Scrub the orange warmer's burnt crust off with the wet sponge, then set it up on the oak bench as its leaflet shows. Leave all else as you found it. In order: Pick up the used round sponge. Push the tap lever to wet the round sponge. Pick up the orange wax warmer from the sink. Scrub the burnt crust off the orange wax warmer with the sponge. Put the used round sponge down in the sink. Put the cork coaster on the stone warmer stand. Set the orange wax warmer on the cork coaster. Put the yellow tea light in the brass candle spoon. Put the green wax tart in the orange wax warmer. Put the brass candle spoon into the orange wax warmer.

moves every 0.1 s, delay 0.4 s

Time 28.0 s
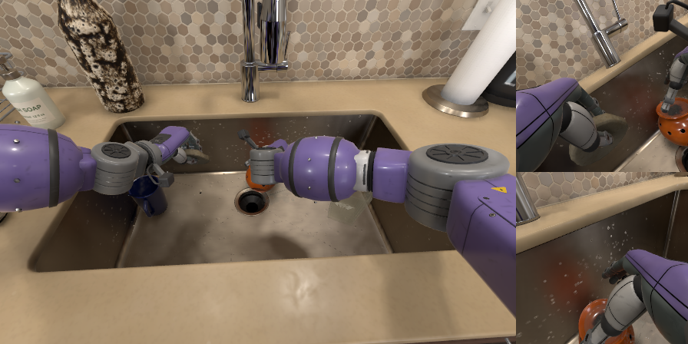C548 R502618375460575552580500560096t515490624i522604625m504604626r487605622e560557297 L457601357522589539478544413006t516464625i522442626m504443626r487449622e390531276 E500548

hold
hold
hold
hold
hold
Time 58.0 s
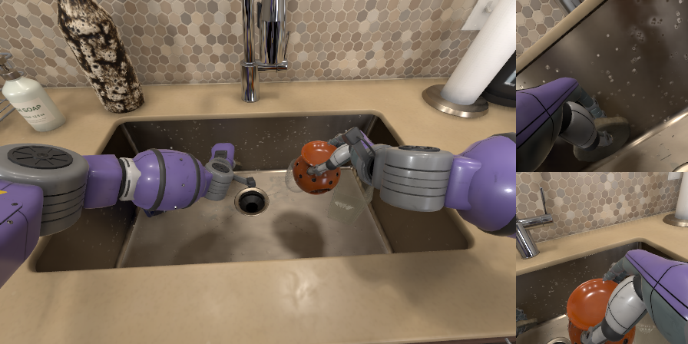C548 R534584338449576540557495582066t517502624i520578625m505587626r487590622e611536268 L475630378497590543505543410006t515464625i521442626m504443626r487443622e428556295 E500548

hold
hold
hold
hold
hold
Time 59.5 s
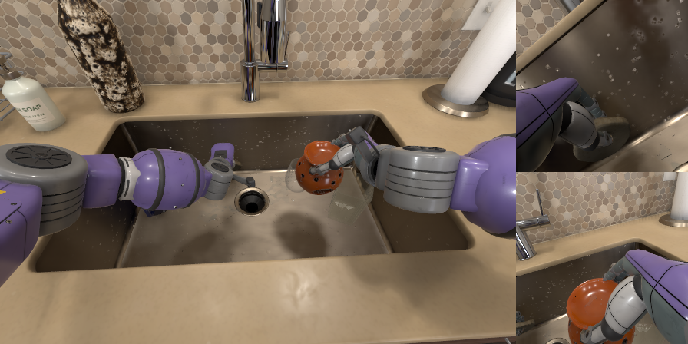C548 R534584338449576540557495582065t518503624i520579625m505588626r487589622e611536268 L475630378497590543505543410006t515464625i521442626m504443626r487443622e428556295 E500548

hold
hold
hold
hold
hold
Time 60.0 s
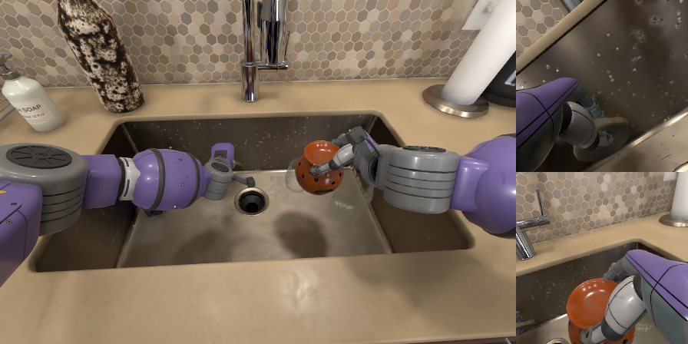C548 R534584338449576540557495582065t517502624i520578625m505588626r487589622e611536268 L475630378497590543505543410006t515464625i521442626m504443626r487443622e428556295 E500548

hold
hold
hold
hold
hold
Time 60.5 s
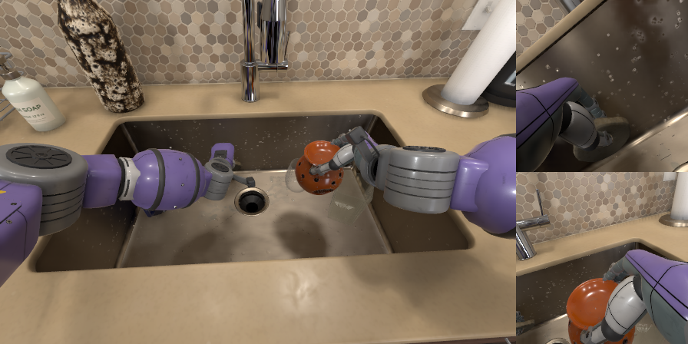C548 R534584338449576540557495582065t517502624i520578625m505588626r487589622e611536268 L475630378497590543505543410006t515464625i521442626m504443626r487443622e428556295 E500548

hold
hold
hold
hold
hold
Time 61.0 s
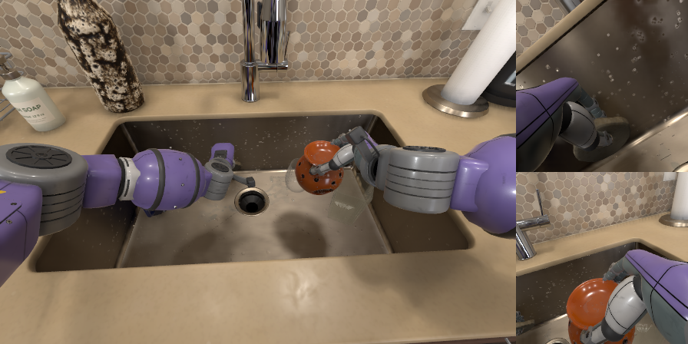C548 R534584338449576540557495582065t517502624i520578625m505588626r487589622e611536268 L475630378497590543505543410006t515464625i521442626m504443626r487443622e428556295 E500548

hold
hold
hold
hold
hold
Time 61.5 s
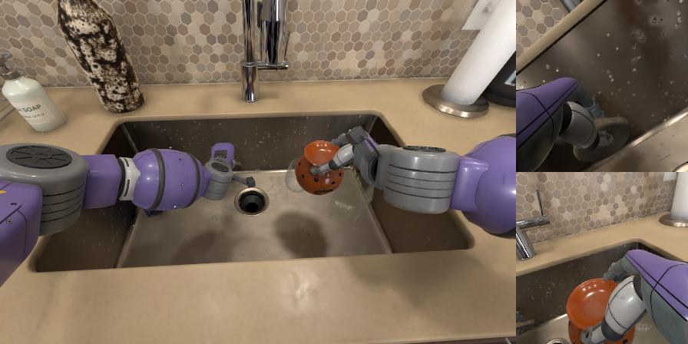C548 R534584338449576540557495582065t517502624i520578625m505588626r487589622e611536268 L475630378497590543505543410006t515464625i521442626m504443626r487443622e428556295 E500548

hold
hold
hold
hold
hold
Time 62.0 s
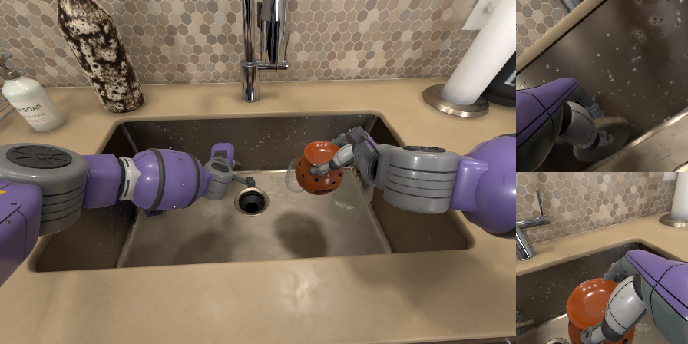C548 R534584338449576540557495582065t517502624i520578625m505588626r487589622e611536268 L475630378497590543505543410006t515464625i521442626m504443626r487443622e428556295 E500548

hold
L500512500
L501523499
L501528494
L501523490i500504499e507514495
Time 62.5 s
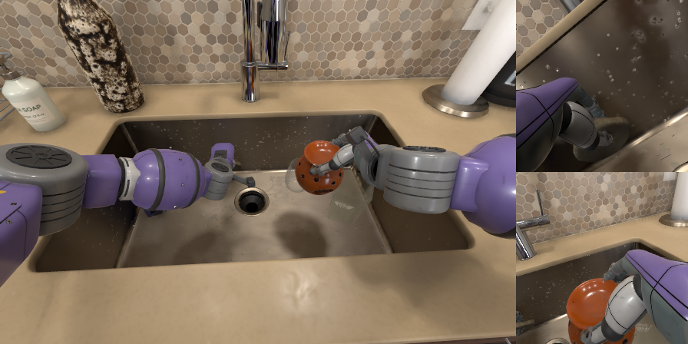C548 R534584338449576540557495582065t517502624i520578625m505588626r487589622e611536268 L475630378497590543505543410006t515464625i521442626m504443626r487443622e428556295 E500548

L500520487e504511496
L501516487i500503499e502509496
L501510490t500501500i500498500m500497500r500495500
L501504493t500511500i500488500m500487500r500486500
L500501496t500518499i500482499m500482499r500482500
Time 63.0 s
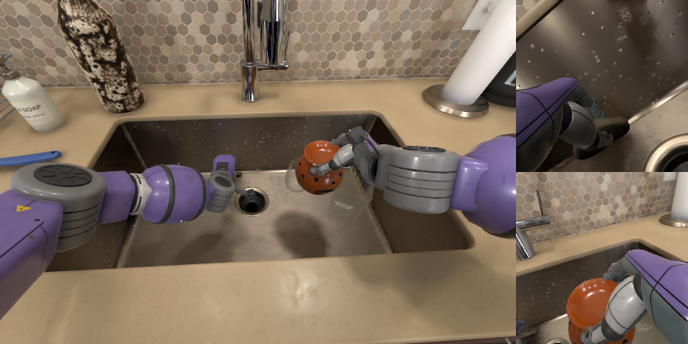C548 R534584338449576540557495582065t517502624i520578625m505588626r487589622e611536268 L475642375497590543504544410006t515464625i521443626m504443626r487443622e432563293 E500548

L500500496t501517498i500483499m500484499
L500500496m500490499r500491500
L500498496t500504500i500496500m500496500
L500491491t500501500
L500482487
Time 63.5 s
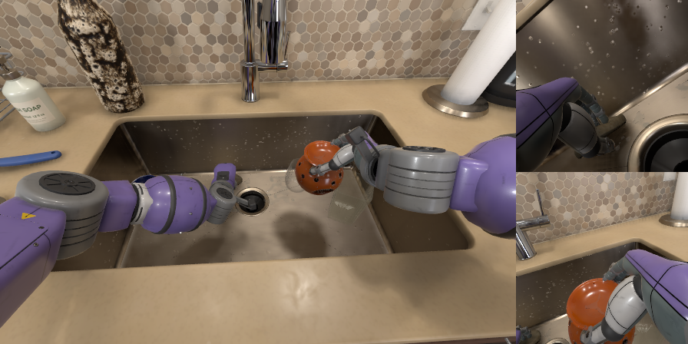C548 R534584338449576540557495582065t517502624i520578625m505588626r487589622e611536268 L475645371497590543505543410037t515479625i521427625m504427625r487427622e431565292 E500548

L500469486e479480503
L499459489t500502500i500498500m500497500r500497500e478473504
L495454485500502500500t500508500i500492500m500492500r500492500e472470501
L491456478500504500500t500513500i500487500m500487500r500487500e466471495
L485462471501506500500t500517500i500483500m500483500r500483500e461475488
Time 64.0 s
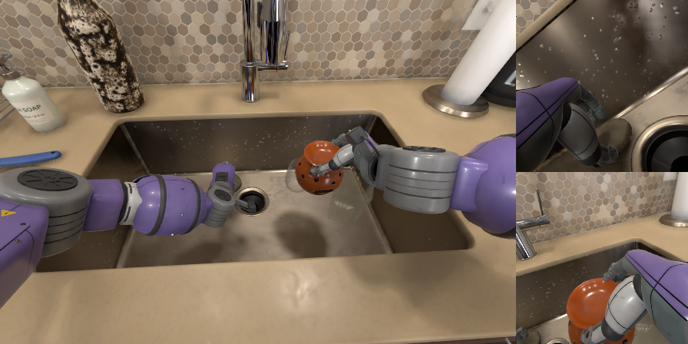C548 R534584338449576540557495582065t517502624i520578625m505588626r487589622e611536268 L475637366498590544505544410046t515484624i521423625m504423625r487423622e425561292 E500548

L482467466501507500500t500518500i500483500m500482500r500485499e459477482
L480470464501508500500t500517499i500484499m500483500r500487500e458479477
L480471464501508500500r500491500e460479474
L479471463501508500500r500493500e461480469
L480471464502508499500r500496500e463482465
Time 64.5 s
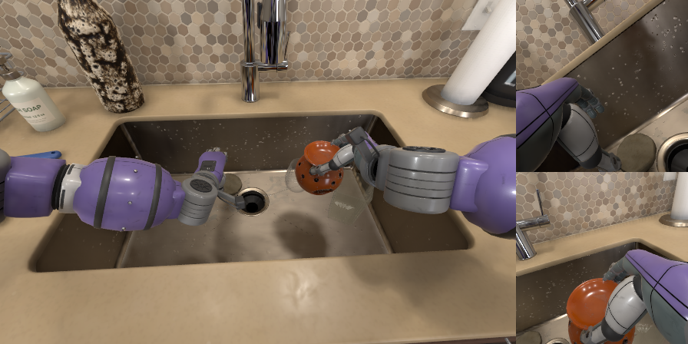C548 R534585338449576540557495582065t517502624i520578625m505588626r487589622e611536268 L471618355500589545499545411076t515498624i521407626m504407625r487407622e411549290 E500548

L482474468501507499500
L486480474501506500500
L492488485
L497496494
hold
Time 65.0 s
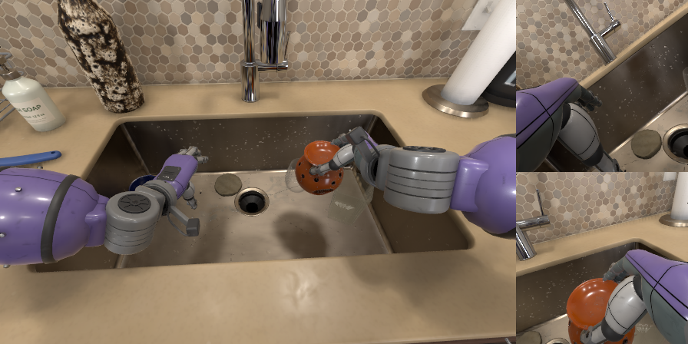C548 R534584338449576540557495582065t517502624i520578625m505588626r487589622e611536268 L460601335508588547486548413096t515512623i521396625m504394625r487393622e387537272 E500548

hold
hold
hold
hold
hold
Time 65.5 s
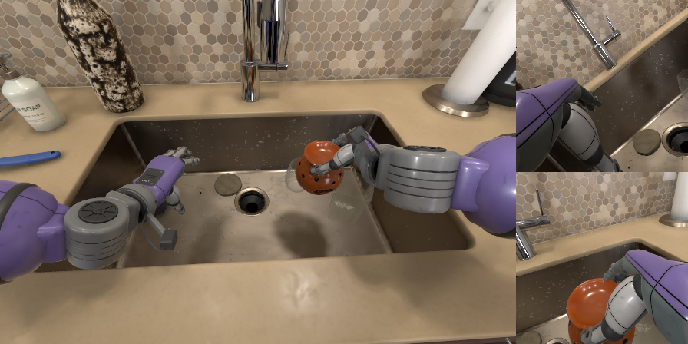C548 R534584338449576540557495582065t517502624i520578625m505588626r487589622e611536268 L458597331509588547483548414096t515512623i521396625m504394625r487393622e383535266 E500548

hold
hold
hold
R500498500 L500499500
R500493500e501507494 L500494500e496507490
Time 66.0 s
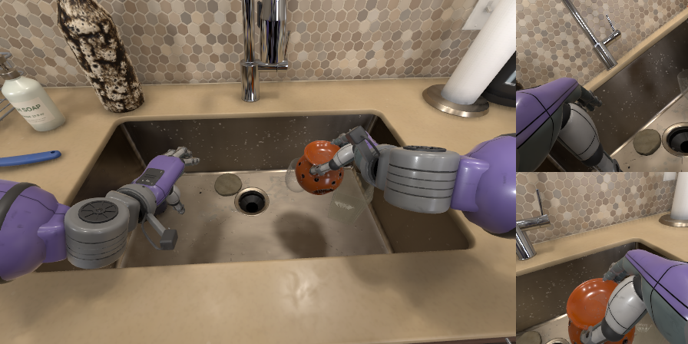C548 R534584338449576540557495582065t517502624i520578625m505588626r487589622e611536268 L458597331509588547483548414096t515512623i521396625m504394625r487393622e383535266 E500548

R500485500e501512490 L500486500e494512482
R501478500501500500500e500509488 L499479500501500500500e495508479
R501472500e498505488 L499473500e497502480
R500469501e497499489 L499470501e499495482
R500472500e496495490 L500473501e501492486
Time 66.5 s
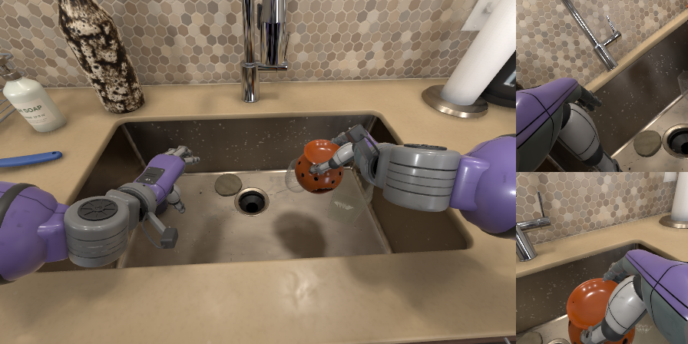C548 R534584339449576540557495582065t517502624i520578625m505588626r487589622e611541267 L458597332509588547483548414096t515512623i521396625m504394625r487393622e382541264 E500548

R500475500501500500500e495493491 L500476501501500500500e502490488
R500475500e495492491 L500475500e503489488
R499477500e494492491 L500477499e503490488
R500478499e493494490 L500479500e504491487
R500481499e491497488 L500482500e506494486
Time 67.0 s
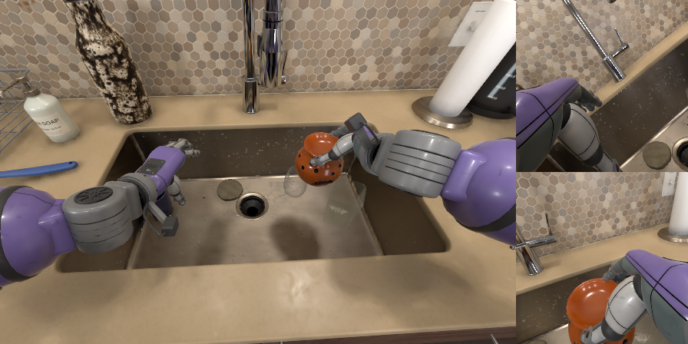C548 R534582343449576541557494582065t517502624i520578625m505588626r487589622e610553265 L458595336509587548483549415096t515512623i521396625m504394625r487393622e382551259 E500548

R500487499e488501486 L500487499499500500500e508497485
R500493500499500500500e486506485 L500494498e509502483
R500502499498500500500e488513489 L500502498499500500500e508510487
Re493512495 L500504499499500500500e504510493
hold
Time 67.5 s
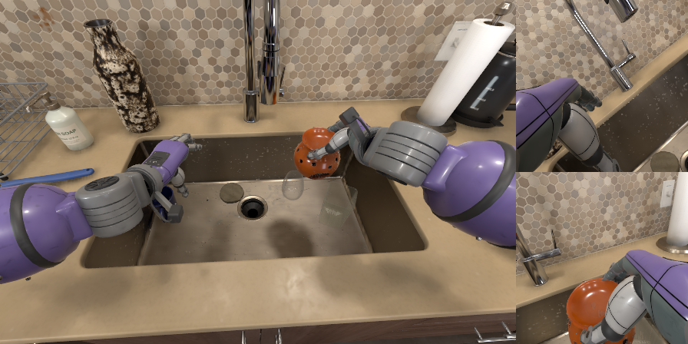C548 R534584350449575541557494582065t517502624i520578625m505588626r487589622e605564267 L458598343509587548483549415096t515512623i521396625m504394625r487393622e385560260 E500548

hold
hold
hold
B495500500
B484500500
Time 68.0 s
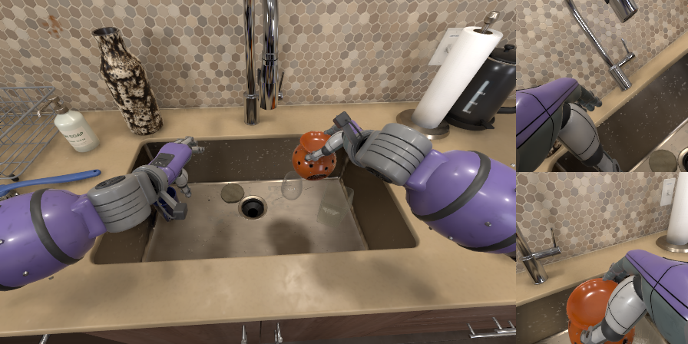C548 R534588352449576540557495582065t517502624i520578625m505588626r487589622e602570266 L458602345509588547483548414096t515512623i521396625m504394625r487393622e387566258 E500548

R500498498 B469500500
B455500500
B445500500
B439500500
B437500500
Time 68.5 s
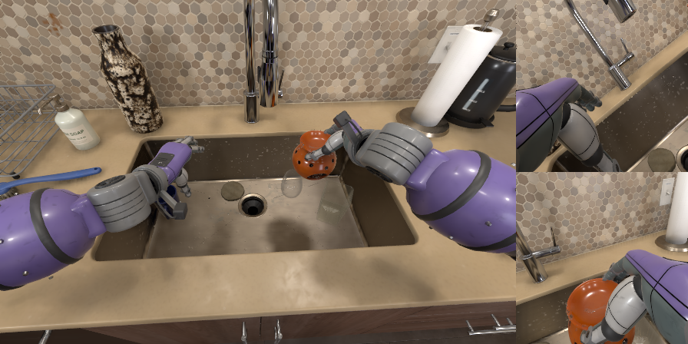C548 R534589352449576540557495582065t517502624i520578625m505588626r487589622e602570266 L458602345509588546483547414096t515512623i521396625m504394625r487393622e387566258 E500548

B440500500
B447500500
B458500500
B470500500
B485500500
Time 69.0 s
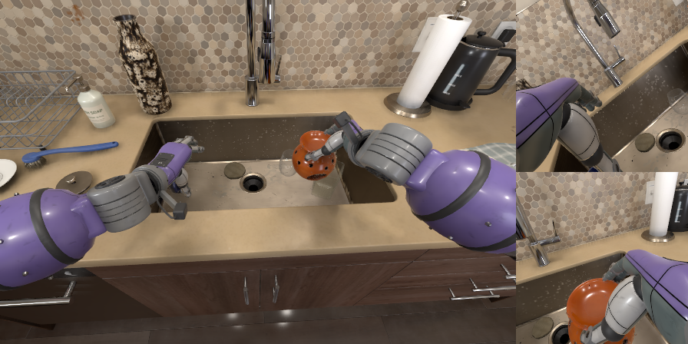C548 R534588352449576540557495582065t517502624i520578625m505588626r487589622e602570269 L458601345509588547483548414096t515512623i521396625m504394625r487393622e387566262 E500548

B497500499
B502499496
B501498492
B500497488
B499497483
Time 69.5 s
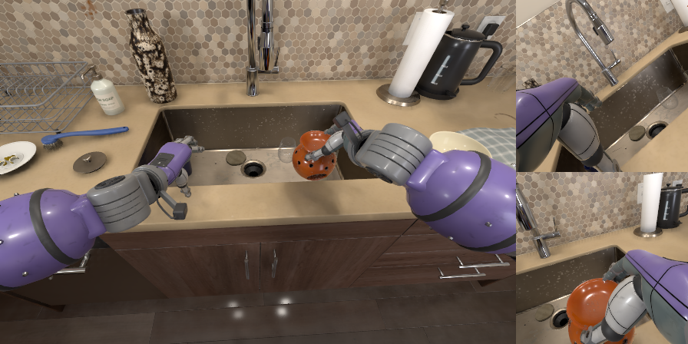C548 R534588352449576540557495582065t517502624i520578625m505588626r487589622e602570267 L458601345509588547483548414096t515512623i521396625m504394625r487393622e387566259 E500548

B499496479
B499496476
Ri500484498m500486497r500496500 B499495472
B499494468
B499493464
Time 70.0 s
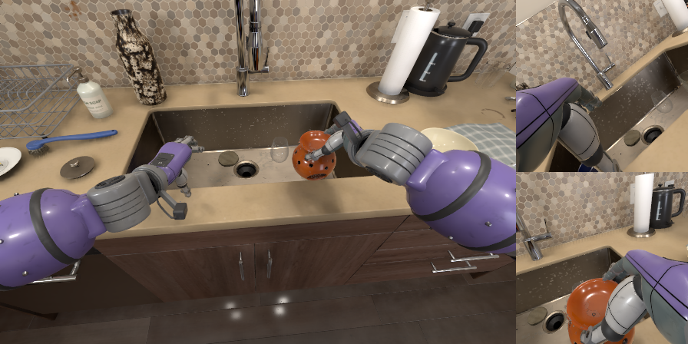C548 R534588352449576540557495582065t517502624i520578625m505588626r487589622e602570266 L458601345509588547483548414096t515512623i521396625m504394625r487393622e387566258 E500548

B499492460
B499492457
B499491453
B499491450
B499490447
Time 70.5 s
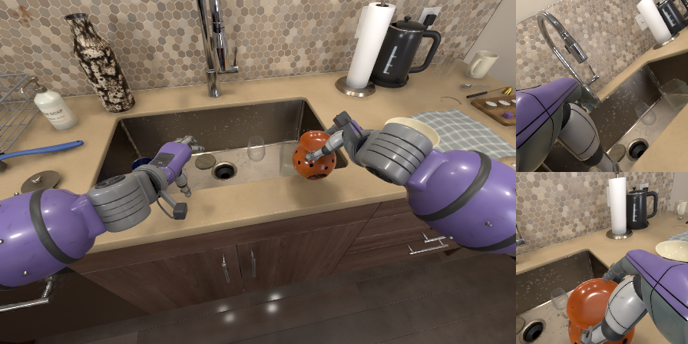C548 R534588352449576540557495582065t517503624i520579625m505587626r488589622e602570266 L458601345509588547483548414096t515512623i521396625m504394625r487393622e387566258 E500548

B498490444
B498489440
B498488438
B499487434
B499487432
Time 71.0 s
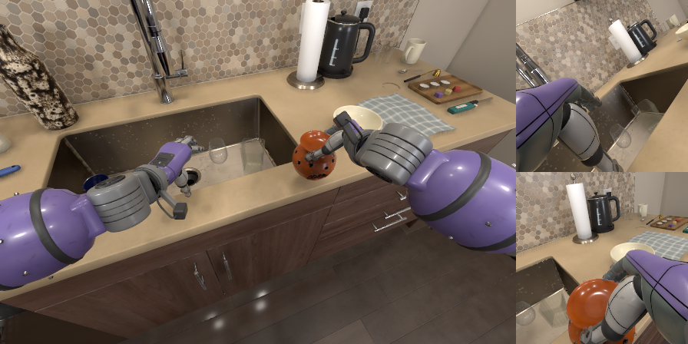C548 R534588352449576540557495582065t517503624i520579625m505587626r488589622e600570268 L458601345509588547483548414096t515512623i521396625m504394625r487393622e385566256 E500548

L500500500 B498487429
B498487427
B498486425
B498485422
B497485419
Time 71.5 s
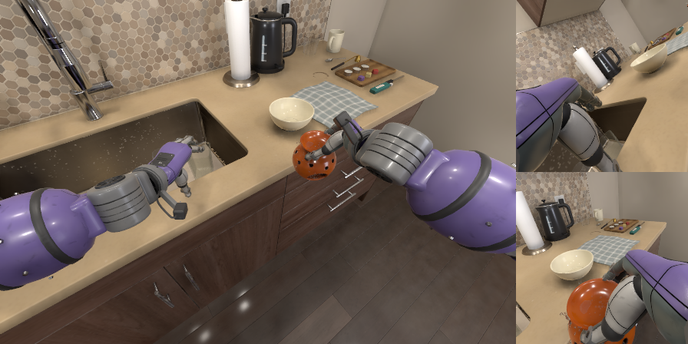C548 R534588352449576540557495582065t517503624i520579625m505587626r488589622e600570268 L458601345509588547483548414096t515512623i521396625m504394625r487393622e385566255 E500548

B497485419
B497485417
B498484415
B498484413
B498484412
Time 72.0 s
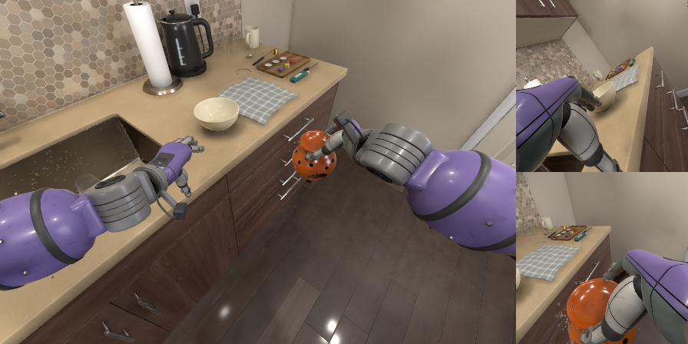C548 R534588352449576540557495582065t517503624i520579625m505587626r488589622e602570266 L458602345509588547483548414096t515512623i521396625m504394625r487393622e386566258 E500548

B497483410
B497483410
B497483411
B497484411
B497483409
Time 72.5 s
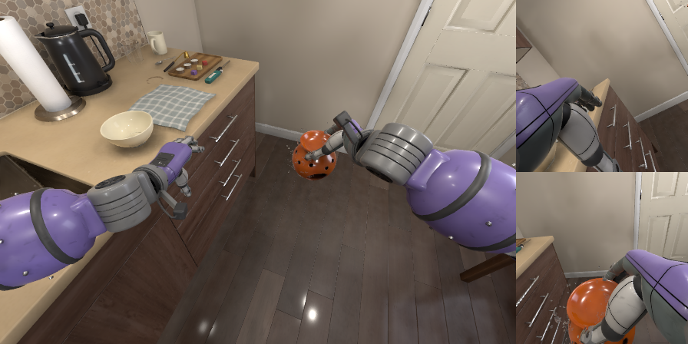C548 R534588352449576540557495582065t517503624i520579625m505587626r488589622e602570266 L458602345509588547483548414096t515512623i521396625m504394625r487393622e387566258 E500548

B498483409
B498483410
B497483410
B497483411
B497484410
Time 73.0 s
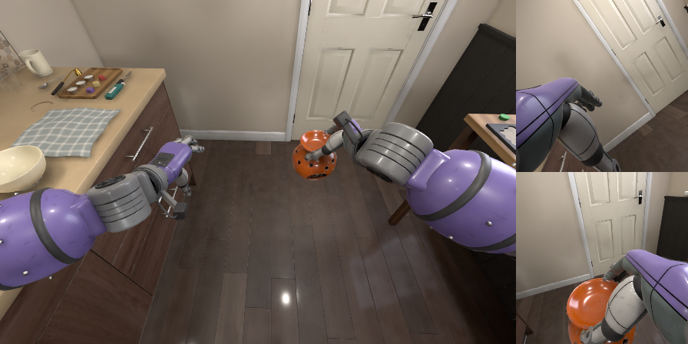C548 R534588352449576540557495582065t517503624i520579625m505587626r488589622e602570266 L458601345509588547483548414096t515512623i521396625m504394625r487393622e387566258 E500548

B497484412
B497484411
B498484414
B498484413
B498484417
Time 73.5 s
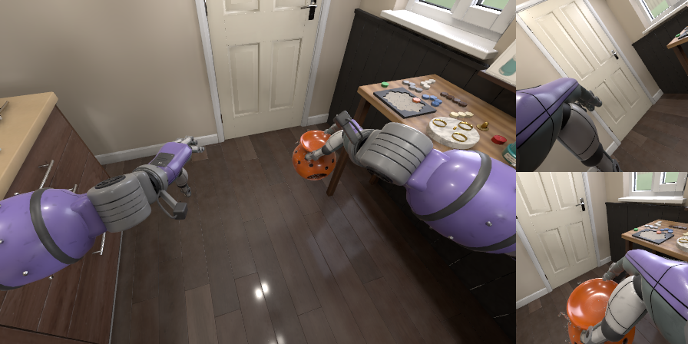C548 R534588352449576540557495582065t517503624i520579625m505587626r488589622e602570266 L458602345509588547483548414096t515512623i521396625m504394625r487393622e387566258 E500548

B498484416
B498485419
B497485420
B497486425
B498487427
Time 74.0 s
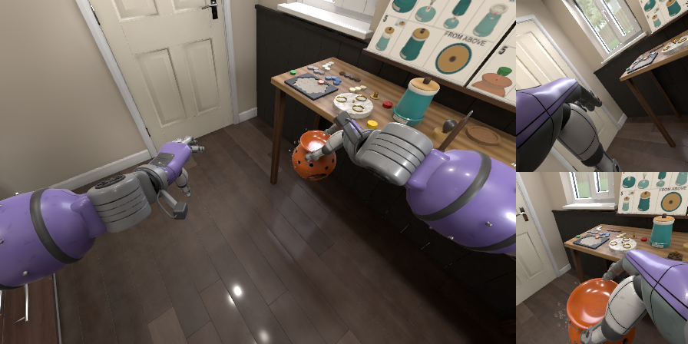C548 R534588352449576540557495582065t517503624i520579625m505587626r488589622e602570266 L458602345509588547483548414096t515512623i521396625m504394625r487393622e387566258 E500548

B498487428
B499487431
B499487434
B498488436
B498489440
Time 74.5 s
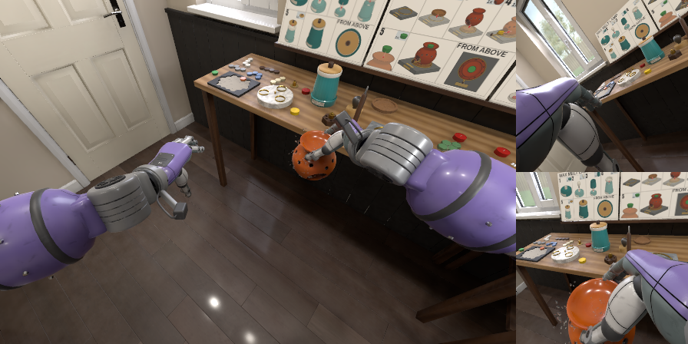C548 R534588352449576540557495582065t517503624i520579625m505587626r488589622e602570266 L458601345509588547483548414096t515512623i521396625m504394625r487393622e387566258 E500548

B498489442
B499490445
B499491448
B499491453
B499491456
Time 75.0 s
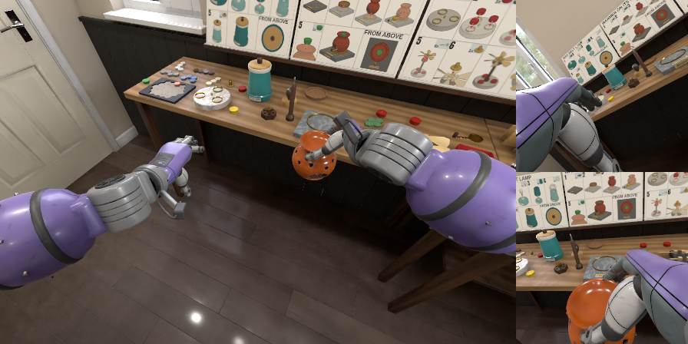C548 R534588352449576540557495582065t517503624i520579625m505587626r488589622e602570266 L458601345509588547483548414096t515512623i521396625m504394625r487393622e387566258 E500548

B499492460
B499493463
B500494466
B500495471
B499495474
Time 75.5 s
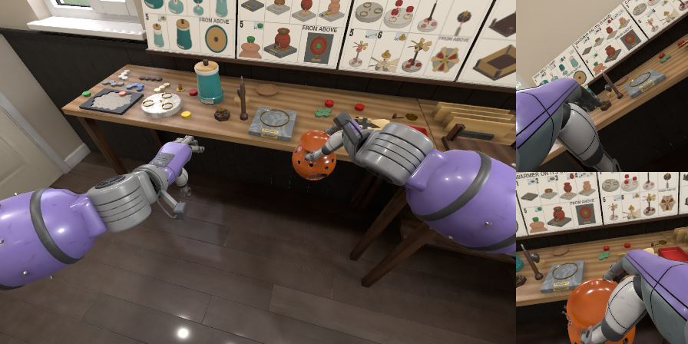C548 R534588352449576540557495582065t517503624i520579625m505587626r488589622e602570266 L458601345509588547483548414096t515512623i521396625m504394625r487393622e386566258 E500548

B499496478
B500497482
B500498486
B500498490
B500499495
